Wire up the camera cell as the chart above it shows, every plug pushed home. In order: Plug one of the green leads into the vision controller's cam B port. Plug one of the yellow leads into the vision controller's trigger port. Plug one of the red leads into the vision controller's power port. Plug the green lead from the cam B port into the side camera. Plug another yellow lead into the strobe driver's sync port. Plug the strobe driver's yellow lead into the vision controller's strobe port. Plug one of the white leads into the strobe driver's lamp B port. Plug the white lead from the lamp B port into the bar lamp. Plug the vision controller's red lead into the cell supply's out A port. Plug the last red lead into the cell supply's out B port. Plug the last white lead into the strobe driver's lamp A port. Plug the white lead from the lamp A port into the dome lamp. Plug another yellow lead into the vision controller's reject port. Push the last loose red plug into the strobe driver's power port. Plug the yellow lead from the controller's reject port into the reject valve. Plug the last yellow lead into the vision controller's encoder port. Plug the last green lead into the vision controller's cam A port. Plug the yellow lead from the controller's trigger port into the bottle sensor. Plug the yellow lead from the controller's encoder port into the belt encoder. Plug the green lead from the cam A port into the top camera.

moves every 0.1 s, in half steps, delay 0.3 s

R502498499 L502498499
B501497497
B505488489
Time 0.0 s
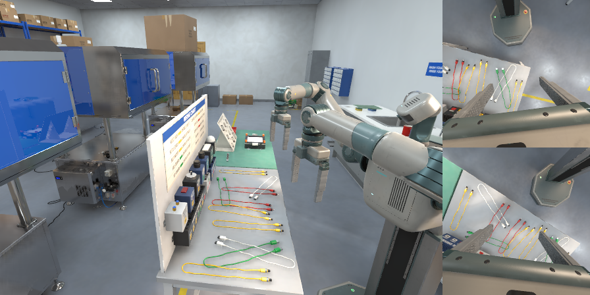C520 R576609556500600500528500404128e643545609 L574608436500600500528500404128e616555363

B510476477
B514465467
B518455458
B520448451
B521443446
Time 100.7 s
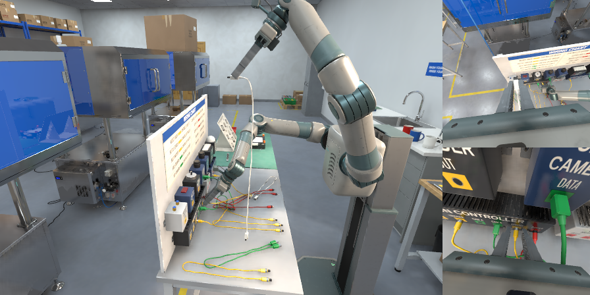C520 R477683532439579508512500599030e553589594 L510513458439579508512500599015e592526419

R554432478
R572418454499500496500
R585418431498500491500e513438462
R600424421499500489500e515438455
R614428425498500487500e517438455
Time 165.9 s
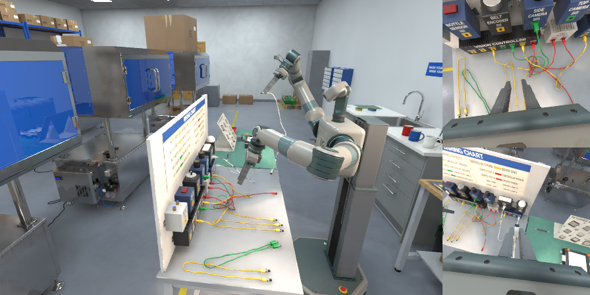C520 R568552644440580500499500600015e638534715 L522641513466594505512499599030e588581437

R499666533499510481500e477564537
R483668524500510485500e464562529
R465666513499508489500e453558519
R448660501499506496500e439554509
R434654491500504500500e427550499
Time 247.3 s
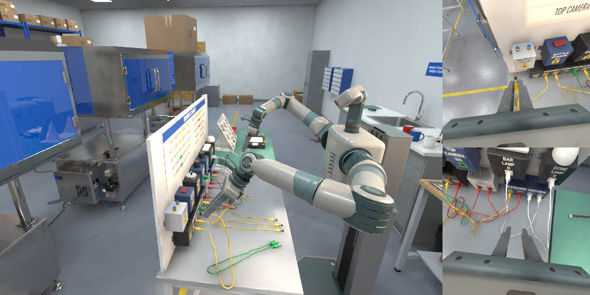C520 R535642620466594504512500599030e615570680 L485636438439579507512500599012e592586379

L443522523
L464506510
hold
hold
hold
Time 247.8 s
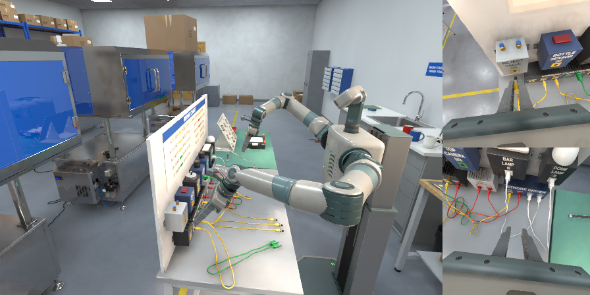C520 R535642620466594504512500599030e615570680 L475650448439579507512500599012e580588387

hold
hold
L496498501
L489498501
L485498502
L485498502
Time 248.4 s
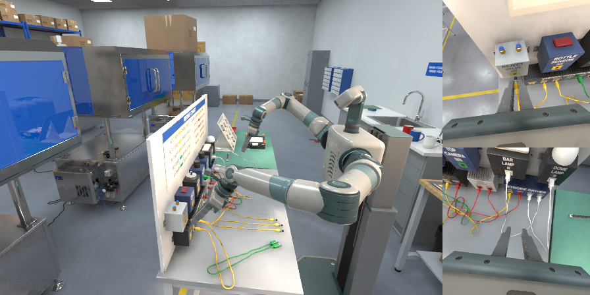C520 R535642620466594504512500599030e615570680 L472650448439579508512500599012e578588388

L485498502499498502500
L485496502
L480496503
L476498503
L476498503
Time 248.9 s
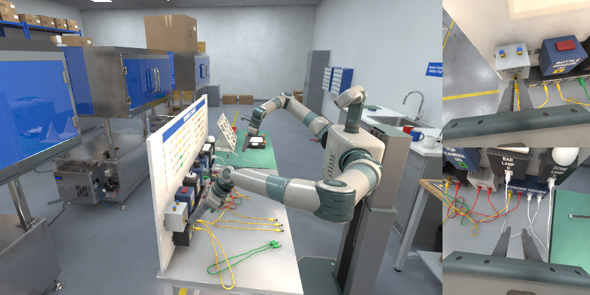C520 R535642620466594504512500599030e615570680 L469650449439579507512500599012e576588390

L477498501
L479498502
hold
L492498500
L498498499
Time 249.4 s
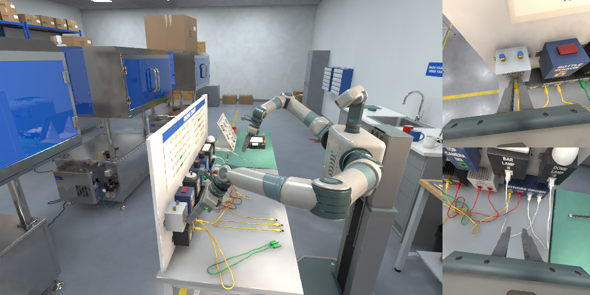C520 R535641620466594504512500599030e615570680 L467650449440580507511500599012e574587392

L501498498
L504498499
hold
hold
hold
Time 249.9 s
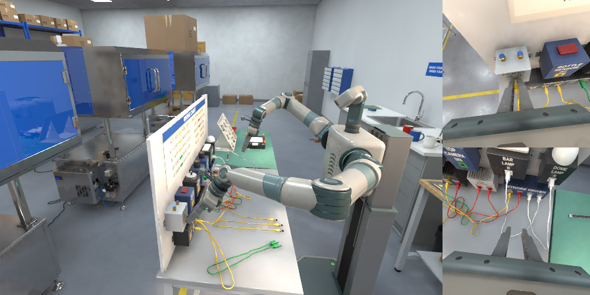C520 R535642620466594504512500599030e615570680 L467650449439579507511500599012e574588392

L502498501500502500518
hold
hold
hold
hold
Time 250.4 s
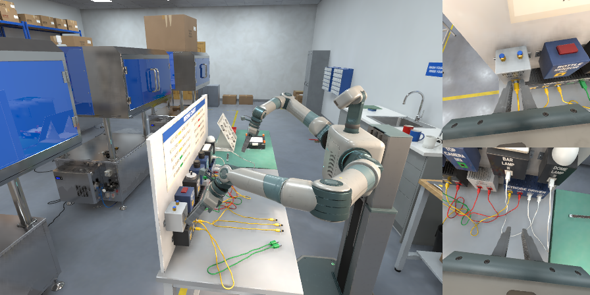C520 R535642620466594504512500599030e615570680 L467650449439579507512500599030e575588391

hold
L504494499
L511484499
L521472498e510486495
L540452499496504499500e517476491
L557440504491512495500
L569446514481526488500
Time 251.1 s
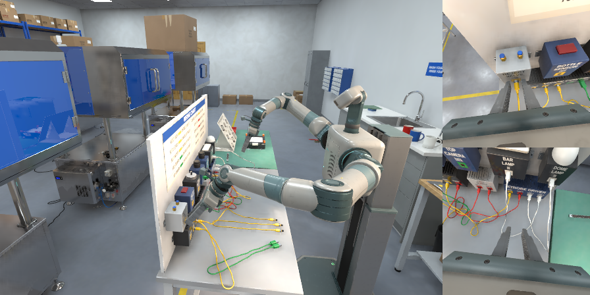C520 R535642620466594504512500599030e615570680 L468649449439579507512500599030e575588391

L574464526470542483500
L579484536459558476500
L585498544455570470500
L592508548454580466500e476466531
L598516550456584464500e476466533
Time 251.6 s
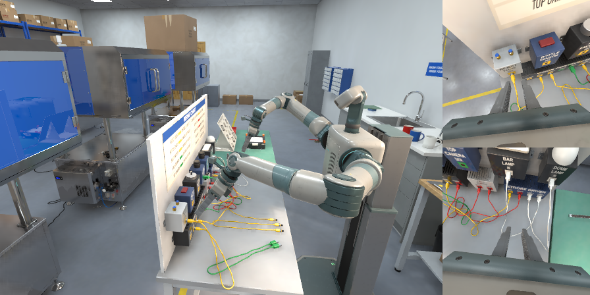C520 R535642620466594504512500599030e615570680 L479640451445583507527510596030e579582388

L600522548461588463500
L600526548465590463500
L599530548471590464500
L599534548475592464500
L599536546482592461500e468500532
